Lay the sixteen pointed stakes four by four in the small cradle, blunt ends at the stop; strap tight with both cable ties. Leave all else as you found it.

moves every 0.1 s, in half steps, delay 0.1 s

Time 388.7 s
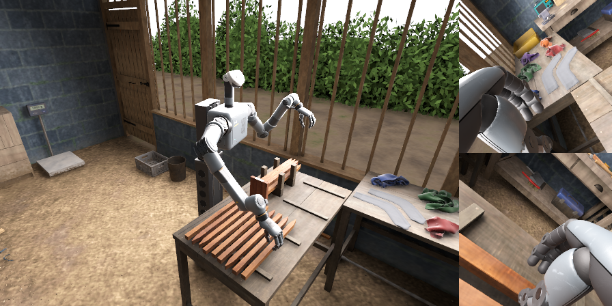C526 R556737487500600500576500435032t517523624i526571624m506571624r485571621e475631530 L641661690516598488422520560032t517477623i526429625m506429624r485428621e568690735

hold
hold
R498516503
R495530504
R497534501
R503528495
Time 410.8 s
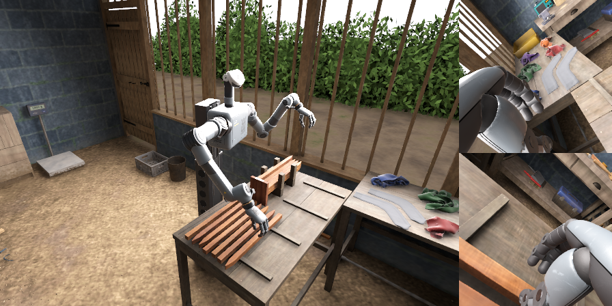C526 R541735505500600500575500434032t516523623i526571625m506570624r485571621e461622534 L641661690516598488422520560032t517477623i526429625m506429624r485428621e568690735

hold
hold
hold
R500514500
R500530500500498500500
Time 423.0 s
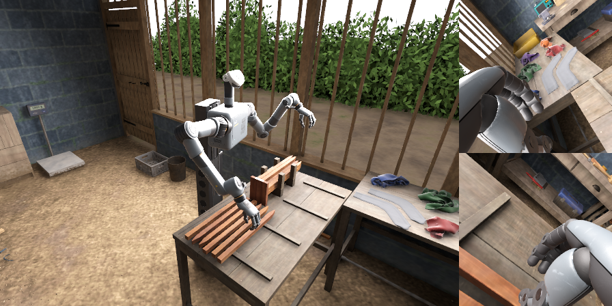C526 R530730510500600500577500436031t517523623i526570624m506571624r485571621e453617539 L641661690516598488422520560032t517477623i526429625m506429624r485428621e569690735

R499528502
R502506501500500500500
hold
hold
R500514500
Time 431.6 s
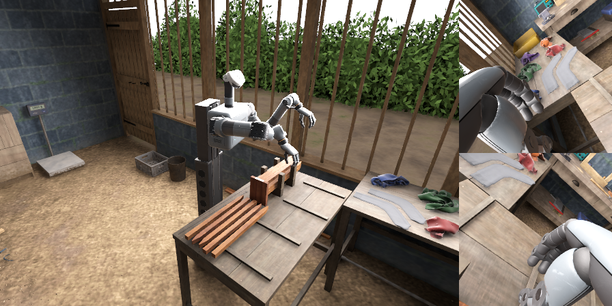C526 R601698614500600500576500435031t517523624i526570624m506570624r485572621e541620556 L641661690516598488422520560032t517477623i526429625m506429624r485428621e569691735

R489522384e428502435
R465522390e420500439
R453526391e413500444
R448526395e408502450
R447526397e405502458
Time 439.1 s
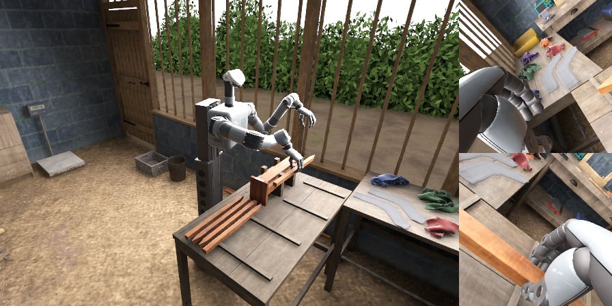C526 R605699605500600500576500435019t517531623i525566624m506566624r486566621e533629546 L641661690516598488422520560032t517477623i526429625m506429624r485428621e568690735

R468494609500496500500e552496559 Le502500501
R456512594501496498500e541498550
R457536575500496500500t503531487r501493498e535518545
R468550551502496501500e526532537
R484550523e513528521
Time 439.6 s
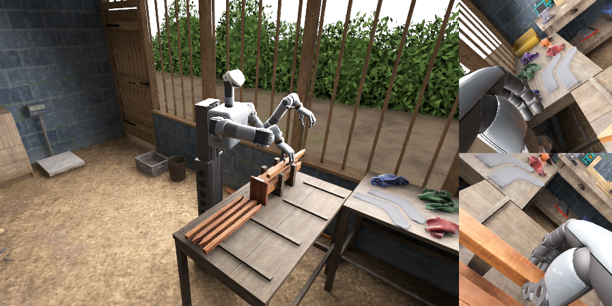C526 R596703630500600499578500438019t517531623i525566624m506566624r486565621e546631561 L641661690516598488422520560032t517477623i526429625m506429624r485428621e568690735

R495536504
hold
hold
hold
hold
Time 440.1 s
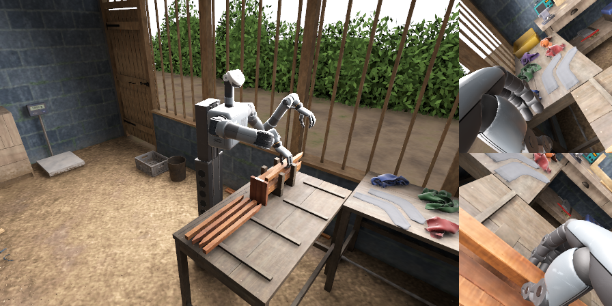C526 R595709632500600500578500438019t517531623i525566624m506566624r486565621e548635564 L641661690516598488422520560032t517477623i526429625m506429624r485428621e568690735

R498514492
R500526483499502502500
R500530483
R498524489
R498514496
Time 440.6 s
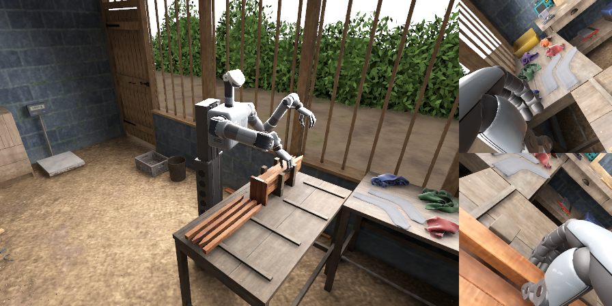C526 R595715629499600500578501437019t517531623i525566624m506566624r486565621e547637563 L641661690516598488422520560032t517477623i526429625m506429624r485428621e568690735

hold
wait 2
Rt501516495i499490498m500495499r500497499
R499500502t500501500i500499500m500499500r500499500
R498500503504500505500t500499500i500501500m500501500r500501500
R496502502509500511500t500499500i500502500m500502500r500502500
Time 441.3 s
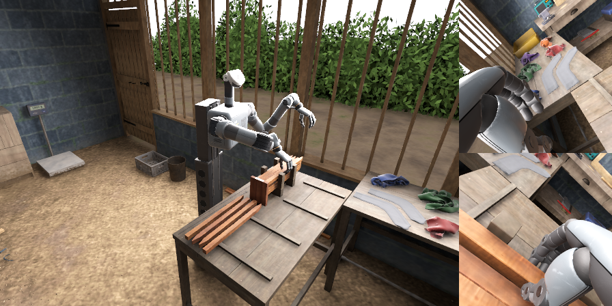C526 R595716629499600500578501437020t517529623i525566624m506566624r486565621e547639563 L641661690516598488422520560032t517477623i526429625m506429624r485428621e568690735

R497504501515500517500t500499500i500502500m500503500r500503500
R497506501519500522500t500498500i500502500m500503500r500503500e488500482
R500508500523500527500t500495500i500503500r500504500
R500510500523500530500
R501508498519500525500
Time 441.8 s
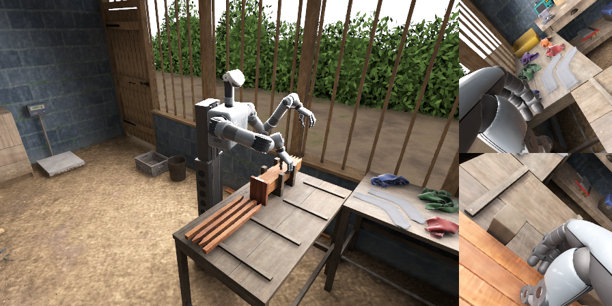C526 R594717630482597514576523439028t517526623i526571625m506571624r485569621e544639559 L641661690516598488422520560032t517477623i526429625m506429624r485428621e568690735

R501506498515500517500
R502502497
R506496494498500499500
R504476498489502488500i500499499m500498499
R501452498483502479500i500499500m500499500e508466506
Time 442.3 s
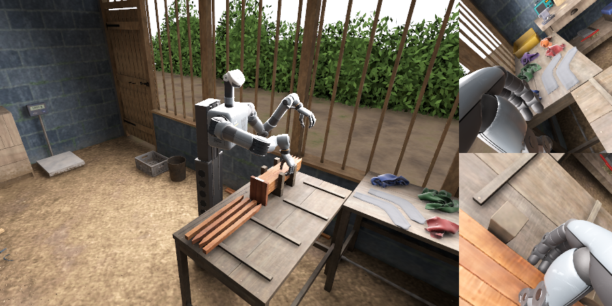C526 R594718629469592524572539442032t517523623i526572624m506571624r485571621e542641557 L641661690516598488422520560032t517477623i526429625m506429624r485428621e568690735

R503424492475504469500i500499500e510450507
R510408478470504463500m500501501e505442503
R531426451473504468500e494450491 Le501500498
R546458420483502482500e476466472
R538488393491500492500e454482450
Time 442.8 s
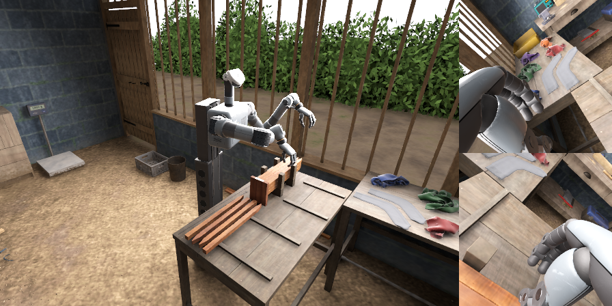C526 R599700623496600503576505435031t517523623i526570624m506570625r485571621e543628557 L641661690516598488422520560032t517477623i526429625m506429624r485428621e568690735

R515506380i500501500e439488440
R484520381
R460524387
R448528391e406500442
R445528391e403492451
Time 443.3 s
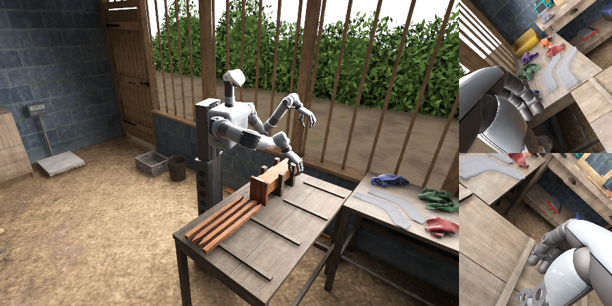C526 R600701592500600500576500435031t517523623i526571624m506571625r485571621e525626541 L641661690516598488422520560032t517477623i526429625m506429624r485428621e568690735

R444528393
R442526393
R434526398
R429524402e394488486
R423522407e394482496
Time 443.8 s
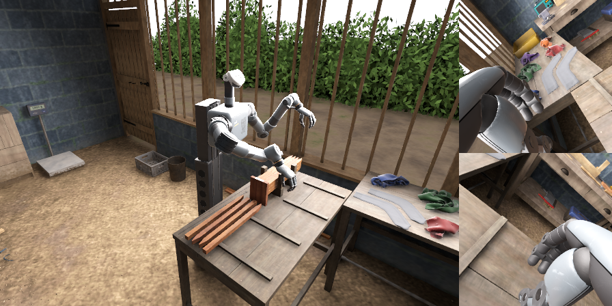C526 R584709563500600500576500435031t517523623i526571624m506571625r485571621e496625530 L641661690516598488422520560032t517477623i526429625m506429624r485428621e568690735

R417520413e393482505
R413522415
R412522416
R410520415
R410518415
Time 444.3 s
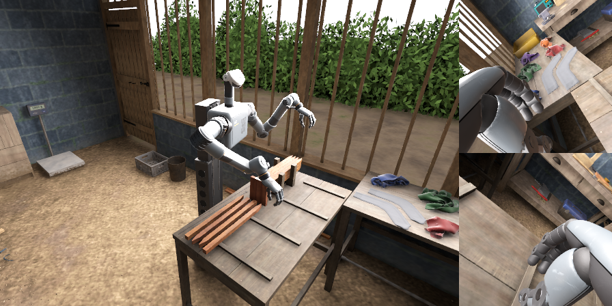C526 R562715539500600500576500435031t517523623i526571624m506571625r485571621e467620533 L641661690516598488422520560032t517477623i526429625m506429624r485428621e568690735

R412518416
R410520418
R404522428
R397522445
R392522488e449484540
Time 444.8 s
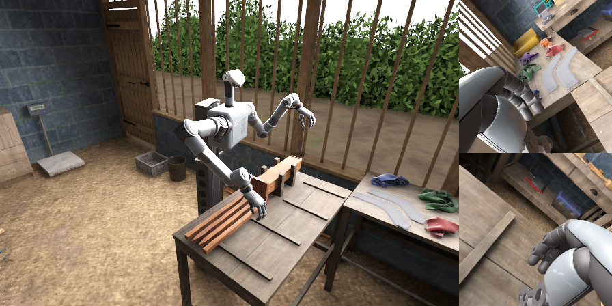C526 R536720517501600500576499435031t517523623i526571624m506571625r485571621e450613542 L641661690516598488422520560032t517477623i526429625m506429624r485428621e568690735

R396526529501500503500e450488541
R417542548e477496520
R438560545e507506493
R467564528e528514473
R492552509
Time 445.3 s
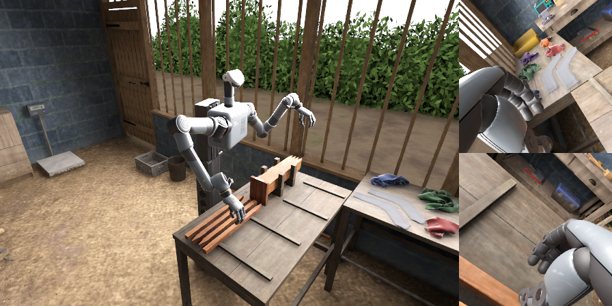C526 R512730522500600499576499434031t517523623i526571624m506571625r485571621e442611548 L641661690516598488422520560032t517477623i526429625m506429624r485428621e568690735

R500528500
hold
R499498502500502500500
hold
R502500501
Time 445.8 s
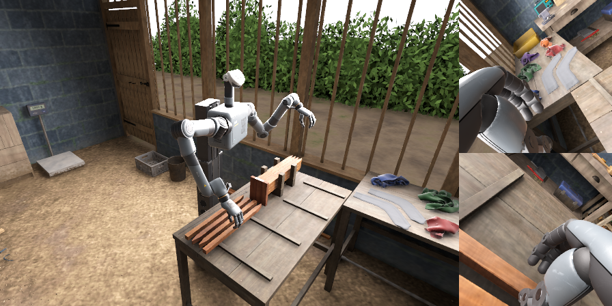C526 R511737523500600500575500434031t517523623i526571624m506571625r485571621e446614544 L641661690516598488422520560032t517477623i526429625m506429624r485428621e568690735

R503504499
R501516498
R498528499
R501532498
R505528496
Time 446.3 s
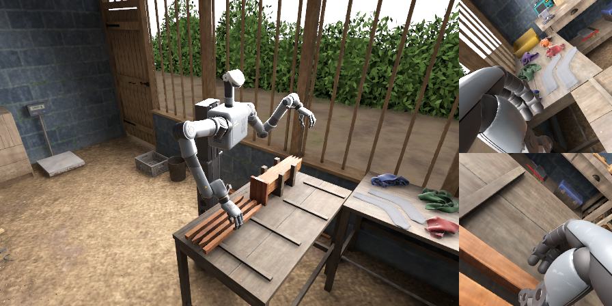C526 R511740523500600500575500434031t517523623i526571624m506571625r485571621e449616541 L641661690516598488422520560032t517477623i526429625m506429624r485428621e568690735

R505516496
hold
hold
hold
Rt500505500i500496500m500494500r500495500
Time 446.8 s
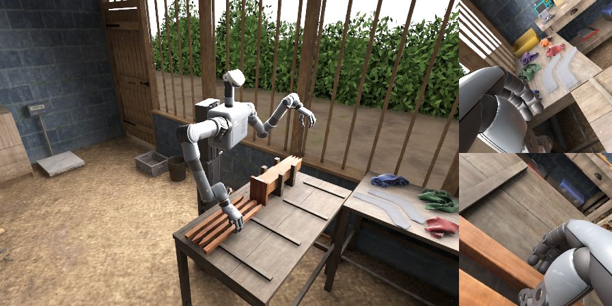C526 R512744522500600500575500434032t517523623i526571624m506571625r485571621e452618539 L641661690516598488422520560032t517477623i526429625m506429624r485428621e568690735

Rt500511500i499490500m500489500r501489500
Rt500505501i499490501m500495500
Rt500497500i500496500m500494500r500495500
Rt500508498i500498499m500497499r500498499
Rt502524493i499492497m500494498r500497499
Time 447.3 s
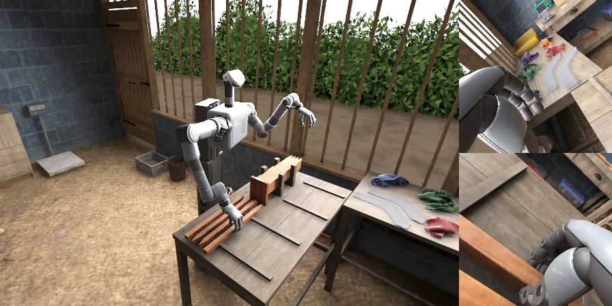C526 R512744522500600500575500434023t517525625i525564625m506564625r486563622e452618539 L641661690516598488422520560032t517477623i526429625m506429624r485428621e568690735

Rt504537486i499485494m500492496r500496499
Rt505539483i499482493m500489495r500495498
Ri498481492m500487494r500494498
Rt504537484m500487495
Rt504536485i498481493
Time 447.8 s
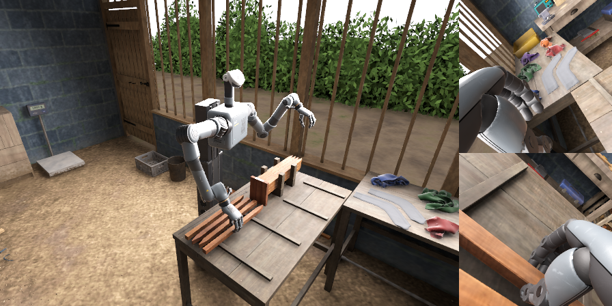C526 R512744522500600500575500434018t517528624i525564624m506563625r486563621e452618539 L641661690516598488422520560032t517477623i526429625m506429624r485428621e568690735

Rt504534485i499482493m500488495r500495498
R500488500t504533487i499483494m500489496
R501466498t503531488i499484495
R514444490t503530489i499485495m500490496r500496499
R531424475t503529490r500497499e470466530
R556422460t502527490i499486495
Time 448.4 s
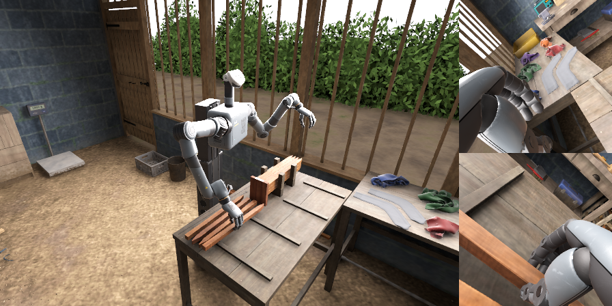C526 R513738521500600500575500434019t517528624i525564625m506563625r486563621e448615542 L641661690516598488422520560032t517477623i526429625m506429624r485428621e568690735

R576434452500498500500m500491496
R596448468t502526491
R602460506
R598470544t502527490m500490496
R592474571498500499500
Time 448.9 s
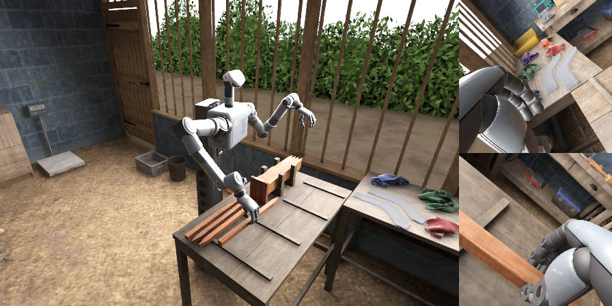C526 R534722514500600500576501435019t517528624i525564625m506563625r486563621e450613542 L641661689516598488422520560032t517477623i526429625m506429624r485428621e568690735

R587478582
R587478582
R586480580t502528490i499485495
R586480580e575534471
R585480581e583532474
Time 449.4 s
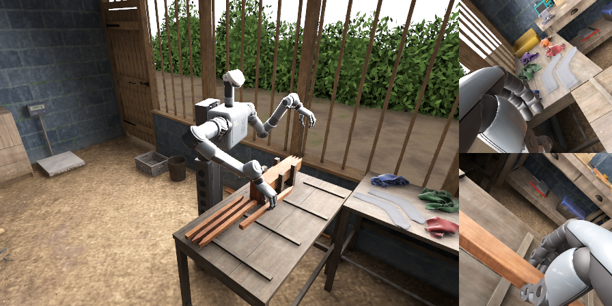C526 R558716535500600500576500435019t517528624i525564625m506563625r486563621e462622534 L641661690516598488422520560032t517477623i526429625m506429624r485428621e568690735

R586478584e591534479
R583480585e600532488
R579478587
R572476590501500498500
R565474597
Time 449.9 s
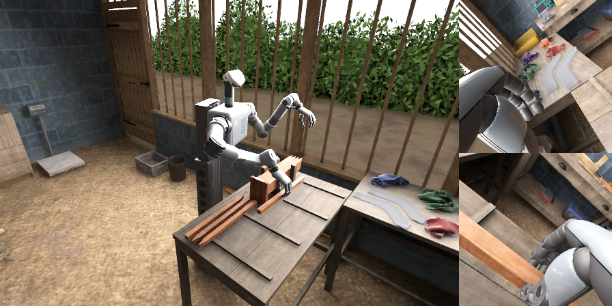C526 R580710558499600500576500435019t517528624i525564625m506563625r486563621e488630529 L641661690516598488422520560032t517477623i526429625m506429624r485428621e568690735

R557472601e606518521
R553472603e607512531
R552472605e601514539
R552472605e602510549
R546472608e595506556 Le498498499
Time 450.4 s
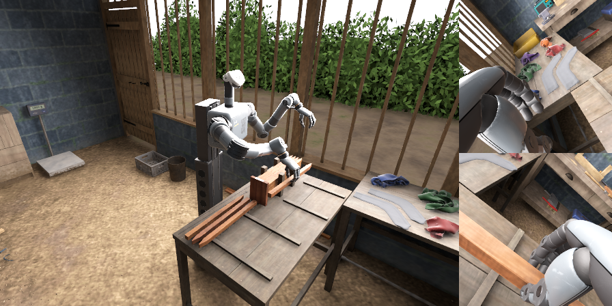C526 R596703585500600500576500435019t517528624i525564625m506563625r486563621e516636536 L641661690516598488422520560032t517477623i526429625m506429624r485428621e568690735

R535474610e587500561
R515478611501498498500e579492565
R486486611e562496558
R462492607500496500500e551504556
R442504601500496500500e542518552
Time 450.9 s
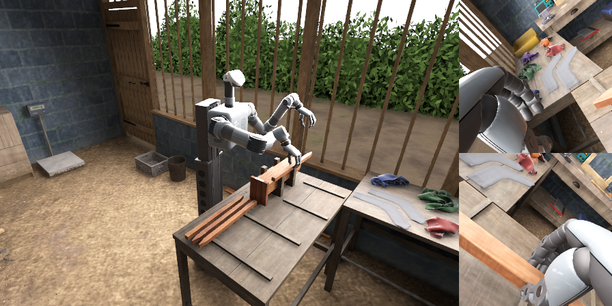C526 R603697615500600500576500435019t517528624i525564625m506563625r486563621e539636552 L642661690516598488422520560032t517477623i526429625m506429624r485428621e568690735

R436518592500496500500e536522551
R439536577
R449542558502498501500
R464540536
R481528518
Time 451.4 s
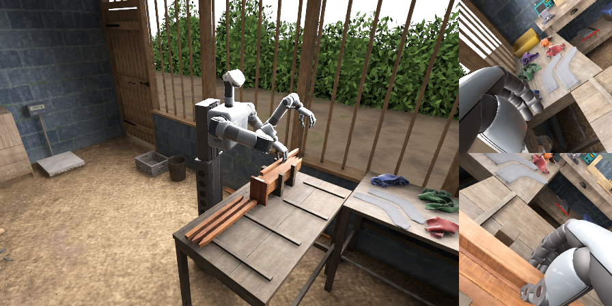C526 R587704638500600500578500438019t517528624i525564625m506563625r486563621e548643566 L641661690516598488422520560032t517477623i526429625m506429624r485428621e568690735

R491512506
hold
hold
hold
R488512497
